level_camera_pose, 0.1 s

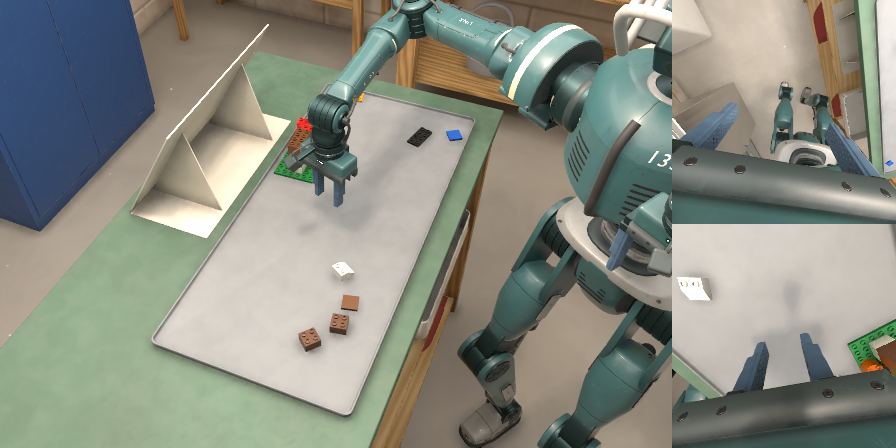R -17 999 992, 0 100 0, -76 0 65, 41. L 394 685 509, 0 100 0, -56 0 83, 110. Base. Camera 1089, 0 74 67, 100 0 0
R496750498500600500424500565041 L598671377500600500444500583110 B500500500

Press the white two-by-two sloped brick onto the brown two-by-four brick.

R498753484499600500431500572041
